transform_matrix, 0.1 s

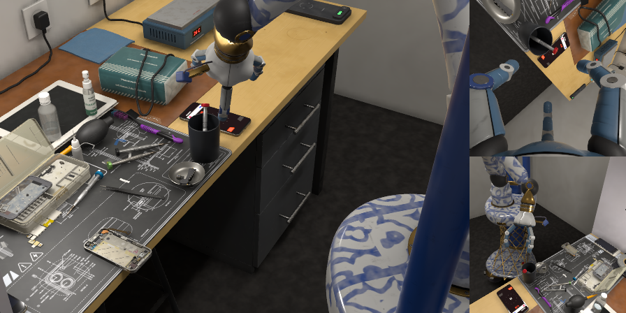R 527 243 186, 55 -6 -83, 79 -28 54, 103, tips 0 -59 147, 51 30 147, -52 30 147. Camera -464 493 822, 76 -21 -62, -26 -97 0
matrix: 0.267 0.793 0.548 0.527 0.958 -0.281 -0.059 0.243 0.108 0.541 -0.834 0.186; gripper: 0.103; thumb: 0.000 -0.059 0.147; index: 0.051 0.030 0.147; middle: -0.052 0.030 0.147

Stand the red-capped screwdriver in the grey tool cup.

matrix: 0.263 0.774 0.575 0.517 0.956 -0.287 -0.050 0.236 0.126 0.564 -0.816 0.192; index: 0.052 0.030 0.147
